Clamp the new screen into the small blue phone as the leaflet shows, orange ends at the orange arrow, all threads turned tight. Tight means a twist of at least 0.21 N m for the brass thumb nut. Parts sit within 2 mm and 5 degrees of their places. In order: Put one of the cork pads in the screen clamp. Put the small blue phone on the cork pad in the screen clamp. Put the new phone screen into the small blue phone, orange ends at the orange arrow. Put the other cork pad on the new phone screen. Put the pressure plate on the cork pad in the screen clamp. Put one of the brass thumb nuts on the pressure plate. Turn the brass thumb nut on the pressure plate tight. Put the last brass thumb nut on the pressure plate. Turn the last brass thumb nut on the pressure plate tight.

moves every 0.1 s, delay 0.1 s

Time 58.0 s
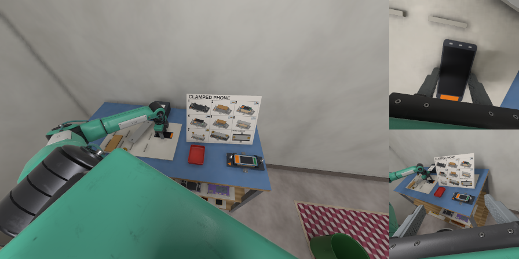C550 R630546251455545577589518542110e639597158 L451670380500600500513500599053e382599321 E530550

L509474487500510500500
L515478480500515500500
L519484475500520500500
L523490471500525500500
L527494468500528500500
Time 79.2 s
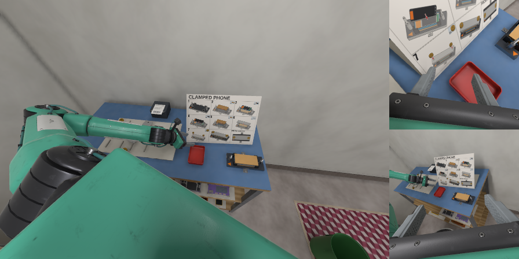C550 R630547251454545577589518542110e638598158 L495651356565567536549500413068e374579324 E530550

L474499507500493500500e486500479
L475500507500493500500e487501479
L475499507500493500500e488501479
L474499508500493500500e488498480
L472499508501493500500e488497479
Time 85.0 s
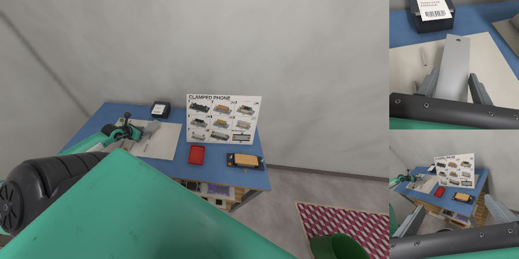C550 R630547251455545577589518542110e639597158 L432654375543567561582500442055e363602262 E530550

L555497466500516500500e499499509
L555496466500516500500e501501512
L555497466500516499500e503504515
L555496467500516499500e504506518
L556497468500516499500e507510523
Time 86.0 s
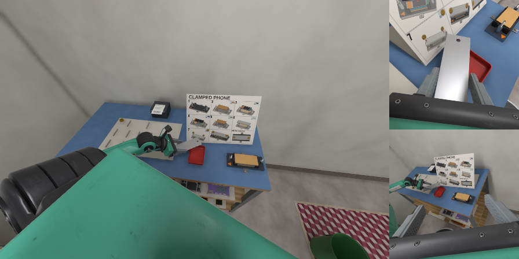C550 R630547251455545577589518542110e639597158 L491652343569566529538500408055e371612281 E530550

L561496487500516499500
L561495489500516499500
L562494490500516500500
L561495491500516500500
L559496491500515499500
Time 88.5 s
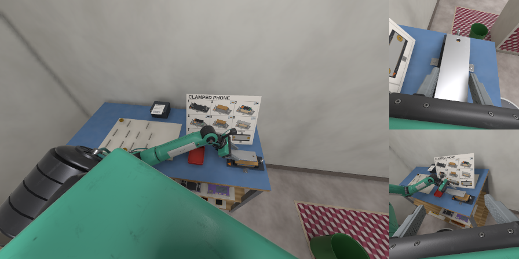C550 R630547251455545577589518542110e638598158 L559653333575566490487500401055e432639314 E530550

L513499498499500500500
L519499497
L521500497
L519500497499501499500
L515500497
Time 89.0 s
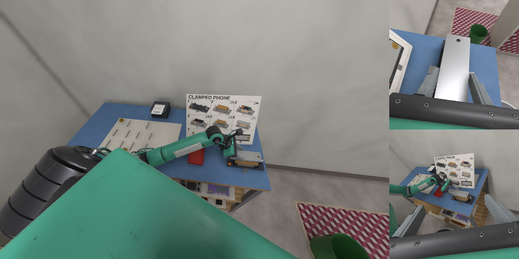C550 R630547251455545577589518542110e638598158 L567654332574566490487499401055e440640315 E530550

L511499498500500500500
L507500499
L504501499
L502502499
L500502499
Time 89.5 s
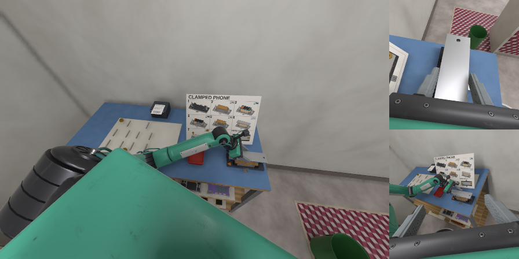C550 R630547251455545577589518542110e638598158 L573655331574566489486499401055e445640315 E530550

L499502499
hold
L499501500
L499501500
L498501499
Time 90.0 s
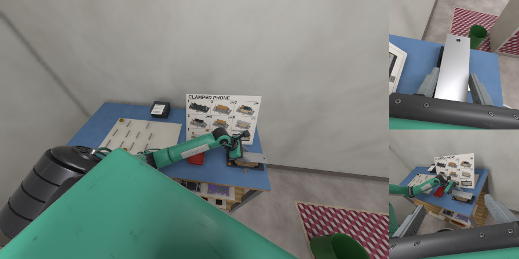C550 R630547251455545577589518542110e638598158 L573657331574566489487499401055e446641315 E530550

L498500499
hold
hold
hold
L498502500e502502496
L498505500
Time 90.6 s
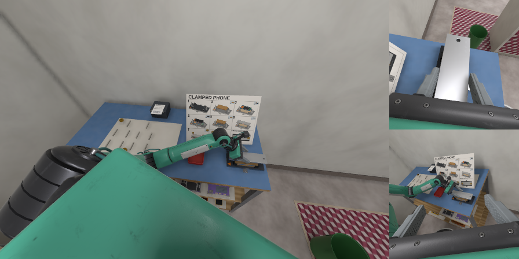C550 R630547251455545577589518542110e638598158 L573657331574566489486499401055e446641314 E530550

L498507499
L499507500
L499508500
L499506499
L497503498
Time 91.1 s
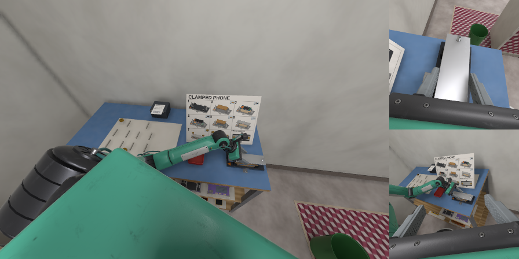C550 R630547251455545577589518542110e638598158 L573662331574566489486499401055e445642312 E530550

L496500498
L496499498
L496499497
hold
L497499498
L498499499
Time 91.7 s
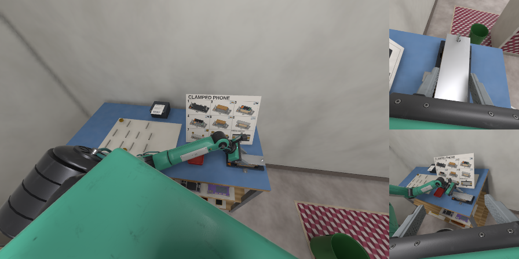C550 R630547251455545577589518542110e638598158 L573663331574566489486499401055e444642312 E530550

L499499500
L500499500
L501499501
L501499502
L501499501
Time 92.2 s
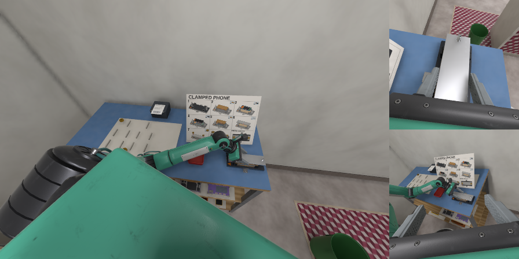C550 R630547251455545577589518542110e638598158 L574663332574566489486499401055e446642312 E530550

L500499500
L499499500
L498498499
L497498498
hold
hold
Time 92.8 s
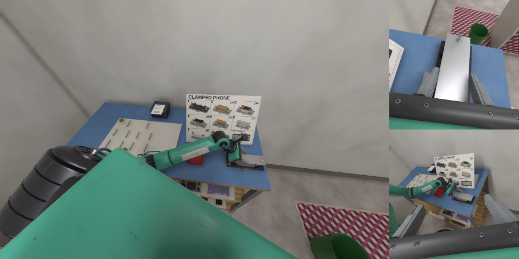C550 R630547251454545577589518542110e638598158 L573663331574566489487499401055e445642312 E530550

hold
hold
L499499500500500500510
L498497500
L496489500
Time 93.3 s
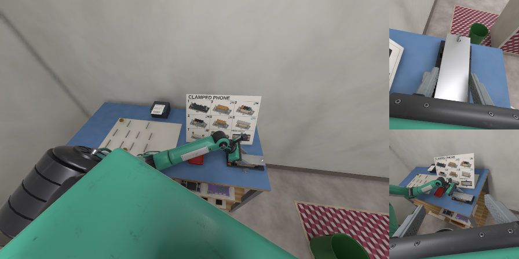C550 R630547251455545577589518542110e638598158 L573662331574566489486499401065e445642312 E530550

L491483500500499501500
L480482502500497502500
L468485504501496504500
L454490505501494506500
L444494506500493508481
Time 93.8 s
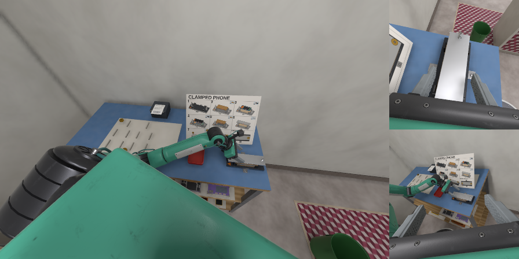C550 R630547251454545577589518542110e638598158 L563655332572570493491499400065e439641314 E530550

L437498507500492509500
L435501508500491510500e452489495
L433502508500491510500e451486493
L433502507499491510500
L432502507499491510500
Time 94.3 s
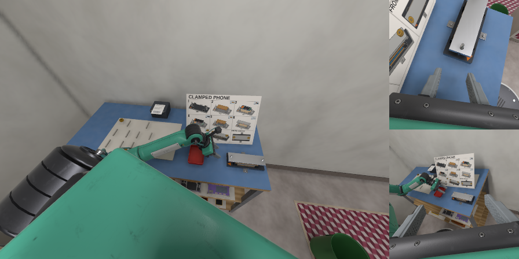C550 R630547251454545577589518542110e638598158 L531654336559581503506499400046e415635312 E530550

L432502507499491511500
L432502507499491511500
L432502507498491510500
L432502506497491510500
L432502506497491510500
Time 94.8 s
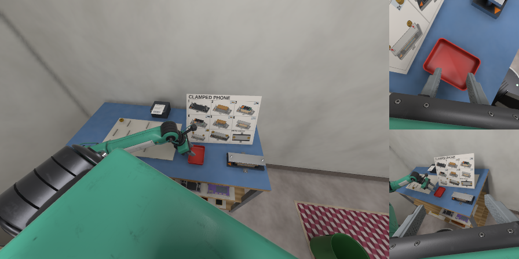C550 R630547251454545577589518542110e638598158 L496655340542590509523499403046e388618309 E530550

L432502506498491510500
L433501506498492510500e460437494
L443500504497493508500
L453500503497494506500
L460501503498494506500e485468491
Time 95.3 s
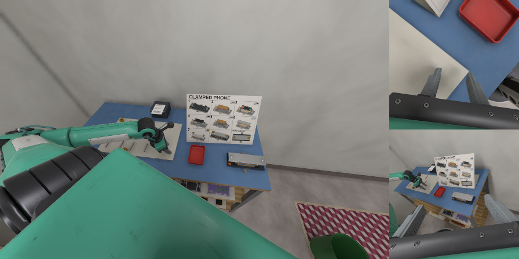C550 R630546251455545577589518542110e639598158 L465656343526596509536499407046e366588306 E530550

L455501503497494507500e487504466
L443501503496492508500e486520449
L434501503496491509500e488515449
L432501503496491509500e493518450
L434502503495492509500e500527452
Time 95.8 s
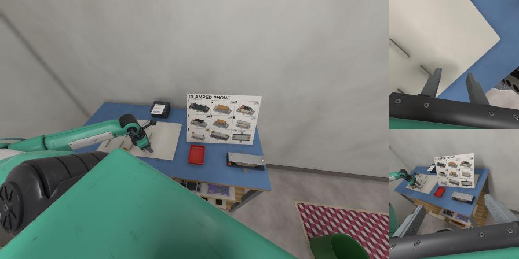C550 R630546251455545577589518542110e639598158 L438656345513599506548499412046e359584289 E530550

L438503502495493508500e504527459
L445504502496494506500e505520468
L451506502497496505500e506519474
L459507501498497503500
L466507501499498502500
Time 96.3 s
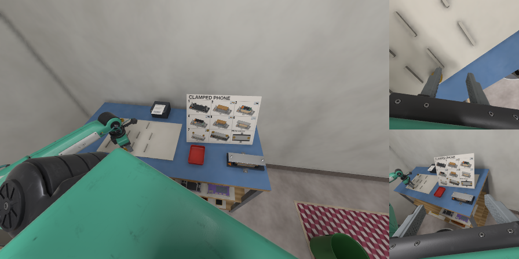C550 R630547251455545577589518542110e639598158 L409658348502600501557500418046e360595269 E530550

L472506500e502505489
L479505500e506513489
L487503500e508516492
L494501500e505509497
L498501499
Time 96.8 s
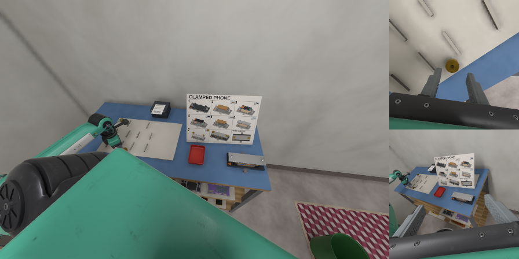C550 R630546251455545577589518542110e639597158 L398660349501600500558500418046e362600263 E530550

hold
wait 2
L500499499
L501499499
hold
hold
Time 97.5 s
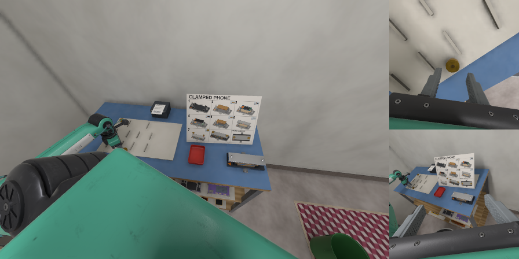C550 R630547251455545577589518542110e639597158 L398660348501600500558500418046e362601262 E530550

L500500499
hold
L500501499
L499506501
L499512503499499501500
L500515503
L500515503500500500500
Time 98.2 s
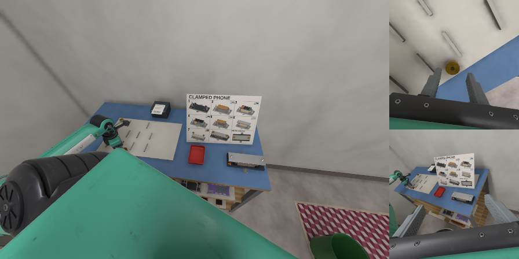C550 R630547251455545577589518542110e639597158 L398663349500600500558500419046e362601264 E530550

L500513501
L500509499
L500506499
L499504499
hold
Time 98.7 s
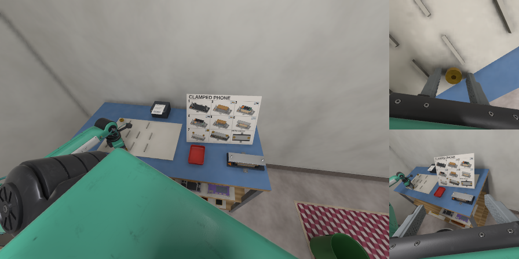C550 R630547251455545577589518542110e639597158 L398669350500600499558500419046e363603265 E530550

hold
L500500499500500500466
hold
hold
hold
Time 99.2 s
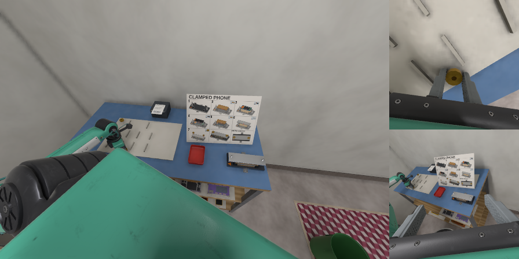C550 R630547251455545577589518542110e639597158 L398670350500600499558499419028e363603265 E530550

hold
hold
L500491499
L503482499500499500500
L510476498500496500500
L520475497500493500500
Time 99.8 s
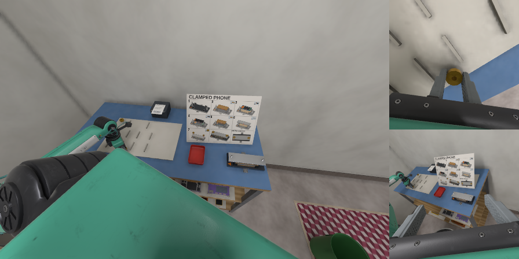C550 R630546251455545577589518542110e639597158 L399666350500600499559500419028e363602265 E530550

L534478496500489500500
L547484495500486500500
L556490494500483499500
L561494493500481499500e517523525
L563496493500480499500e521526529
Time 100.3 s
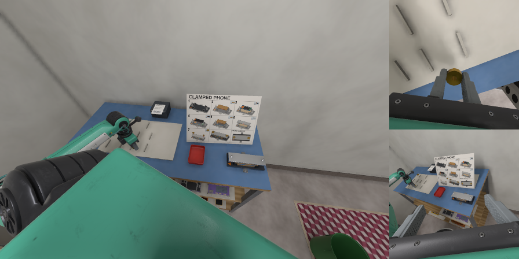C550 R630547251455545577589518542110e639597158 L421657347500600499577500436027e365606272 E530550

L564496494501480499500e517515539
L564496493501480499500e513503548
L563496493500480499500e517501552
L563497493500480499500e524503554
L563497493500480499500e532506553
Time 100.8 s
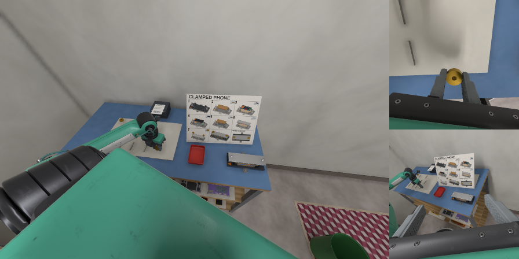C550 R630546251455545577589518542110e639597158 L454656343499600500595500468027e374612293 E530550

L564497492500480498500e538510550
L564496492500480498500e545512547
L563497492500480499500e550511545
L563497493500480499500e554507543
L564497493500480499500e556503542
